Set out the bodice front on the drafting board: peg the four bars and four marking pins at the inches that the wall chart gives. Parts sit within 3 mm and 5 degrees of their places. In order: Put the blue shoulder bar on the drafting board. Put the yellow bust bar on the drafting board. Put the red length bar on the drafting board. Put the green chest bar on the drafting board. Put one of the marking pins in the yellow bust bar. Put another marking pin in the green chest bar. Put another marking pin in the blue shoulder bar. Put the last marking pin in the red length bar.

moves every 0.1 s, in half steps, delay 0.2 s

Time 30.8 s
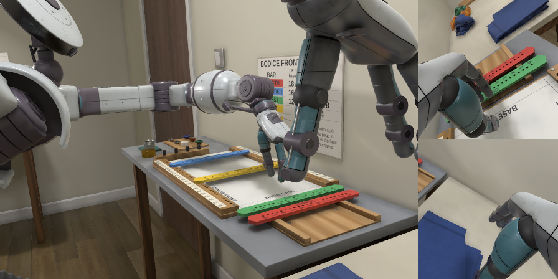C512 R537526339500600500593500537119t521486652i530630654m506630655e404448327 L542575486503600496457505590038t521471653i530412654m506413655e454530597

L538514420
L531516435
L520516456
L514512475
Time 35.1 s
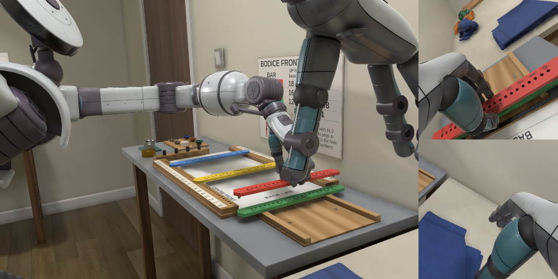C512 R537526339500600500593500537119t521486652i530630654m506630655e404448327 L546575479506600493456509589029t522467653i530418654m506418655e460530588

L450500605e425506577
L450500605e423508571
L450500605e421506567
L448502605500502502500e418506564
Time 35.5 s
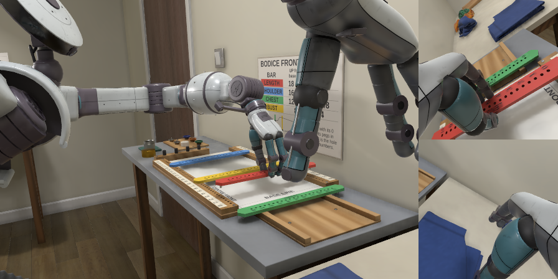C512 R537526339500600500593500537119t521486652i530630654m506630655e404448327 L536575500506600493456509589029t522467653i530418654m506418655e446532605

L448502605e415506560
L450500605e415504556
L450500607e416502550
L448500605e413502546
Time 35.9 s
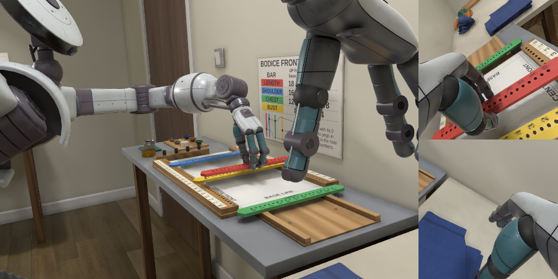C512 R537526339500600500593500537119t521486652i530630654m506630655e404448327 L524575523506600493457509590029t522467653i530418654m506418655e424533621

L450500605e410504543
L448500605e411500539
L450502607e413500534
L450500607e412496530
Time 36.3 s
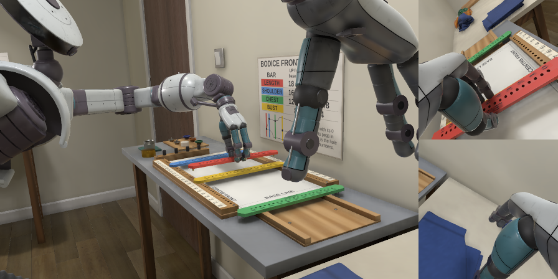C512 R537526339500600500593500537119t521486652i530630654m506630655e404448327 L515575541506600493457509590029t522467653i530418654m506418655e411534628

L450500605e413498526
L450500605e418496521
L450502605e424498516
L452502602e427498513
